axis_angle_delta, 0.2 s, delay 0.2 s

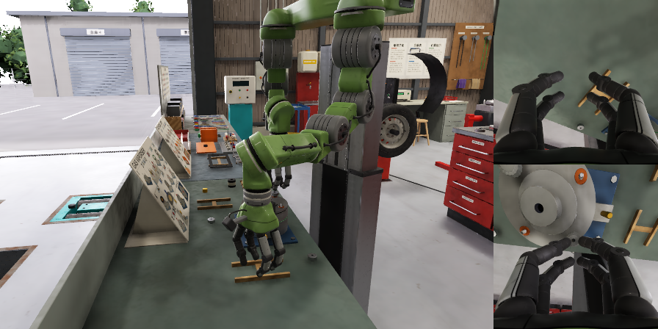R 243 46 140, 0 0 -100, -21 -98 0, 10, tips 17 -14 145, 18 12 145, -18 9 145, -18 -9 145. L 515 355 99, -1 0 -100, 18 -98 0, 37, tips 19 27 146, 18 -26 147, -18 -26 147, -18 27 146. Base. Camera 863 918 519, -48 -83 -28, -87 50 -1

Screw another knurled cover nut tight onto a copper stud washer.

right position: 5.7 -6.7 -0.7; rotation: 0.01 0.02 1.00 17.1; gripper: 2.0; thumb: 0.2 -0.4 0.1; index: 0.0 0.6 0.1; middle: 0.0 0.9 0.2; ring: 0.0 -0.9 0.2
left position: -0.1 -0.1 0.1; rotation: 0.37 -0.92 0.08 0.1; gripper: 3.8; thumb: 0.0 0.0 0.0; index: 0.0 -0.1 0.0; middle: 0.0 0.0 0.0; ring: 0.0 0.0 0.0
base: 0.0 0.0 0.0
